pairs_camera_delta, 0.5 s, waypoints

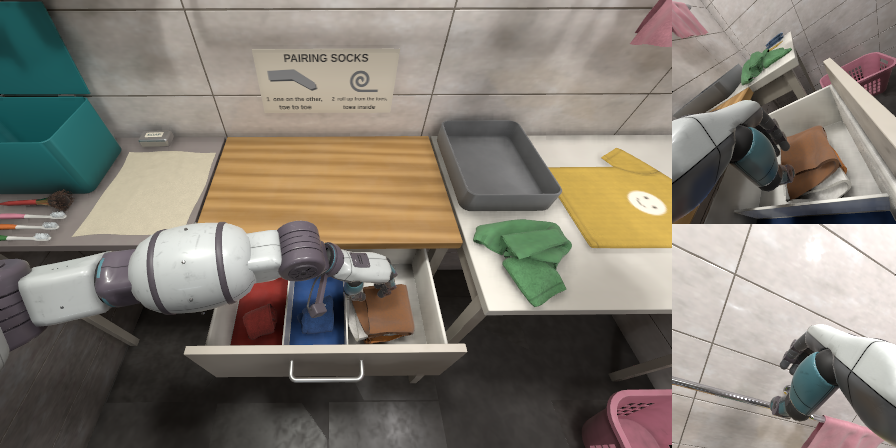R 452 -511 373, -10 11 99, 17 -98 13, 52, tips 22 22 153, 30 94 155, 6 94 154. L 81 159 699, 13 58 80, -95 30 -6, 26, tips 21 -34 153, 30 -81 155, 6 -81 154. Base. Head 0 52. Camera 1404, 0 -62 -79

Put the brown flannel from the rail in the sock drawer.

R: position x=+0 y=+0 z=+0 grip=-1 thumb thumb_x=+0 thumb_y=+0 thumb_z=+0 index index_x=+0 index_y=+0 index_z=+0 middle middle_x=+0 middle_y=+0 middle_z=+0 | L: position x=+0 y=+25 z=+49 rotation rx=+1.1 ry=+1.9 rz=-4.2 grip=+1 thumb thumb_x=+0 thumb_y=+0 thumb_z=+0 index index_x=+0 index_y=+0 index_z=+0 middle middle_x=+0 middle_y=+0 middle_z=+0 | base forward=+0 left=+0 turn_left=+0.0
